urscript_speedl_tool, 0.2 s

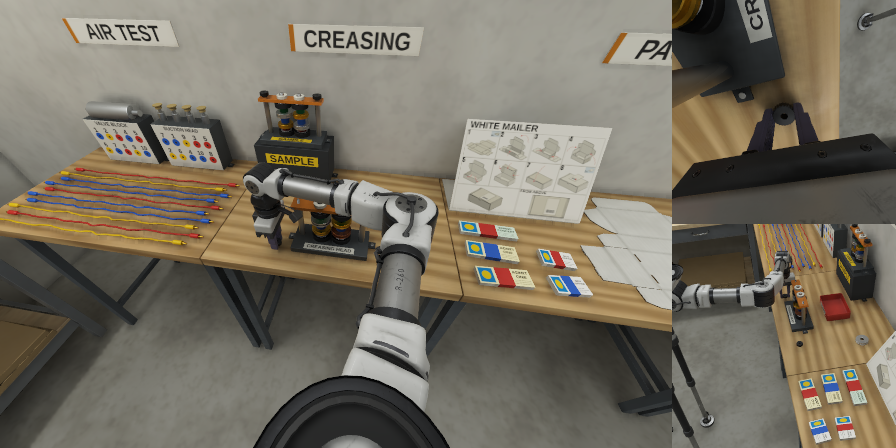R -180 584 512, 0 100 0, -16 0 -99, 27. Base. Head 8 45. Camera 1460, 0 71 71, 100 0 0

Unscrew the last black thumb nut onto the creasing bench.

speedl(in_tool([0.000, -0.001, 0.037, 0.00, 0.00, 0.02]), a=5)
rq_move(254)
set_base([0.000, 0.000, 0.00])
set_head([0.00, 0.00])
